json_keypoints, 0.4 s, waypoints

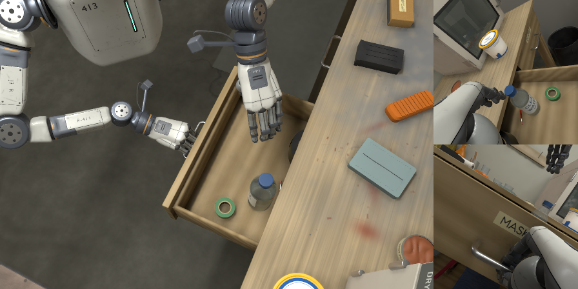R 335 115 23, 24 50 -83, 57 62 54, 0, tips 14 39 123, 20 46 124, 5 46 123, -12 43 119, -27 53 108. L 420 232 268, 0 1 -100, -100 5 0, 96, tips 15 12 123, 22 -104 125, 5 -106 125, -13 -107 122, -29 -104 102. Camera 759 66 985, -38 10 -92, 31 95 -3
{"right": {"points": [306.6, 54.5, 122.9, 329.6, 108.7, 17.8, 341.0, 121.1, 28.6], "thumb": [13.6, 39.1, 123.1], "index": [20.0, 46.0, 124.0], "middle": [4.9, 46.3, 122.6], "ring": [-12.0, 43.3, 119.3], "little": [-27.0, 52.8, 108.4]}, "left": {"points": [420.3, 231.4, 388.4, 362.0, 235.0, 268.6, 477.8, 229.2, 268.2], "thumb": [15.0, 12.4, 122.7], "index": [21.6, -104.2, 124.7], "middle": [4.5, -106.3, 124.9], "ring": [-12.5, -107.0, 121.7], "little": [-28.5, -103.9, 102.4]}}

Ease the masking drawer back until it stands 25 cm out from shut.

{"right": {"points": [310.1, 58.1, 128.7, 331.2, 108.0, 20.4, 349.8, 128.1, 38.2], "thumb": [15.6, 26.1, 125.1], "index": [21.3, 71.0, 128.0], "middle": [3.9, 72.5, 126.4], "ring": [-15.0, 71.5, 124.5], "little": [-29.1, 72.0, 111.7]}, "left": {"points": [421.1, 232.0, 387.9, 362.7, 235.5, 268.2, 478.5, 229.7, 267.6], "thumb": [15.0, 12.7, 123.4], "index": [21.6, -106.1, 124.5], "middle": [4.6, -106.5, 124.9], "ring": [-12.5, -107.2, 121.6], "little": [-28.6, -104.0, 102.4]}}
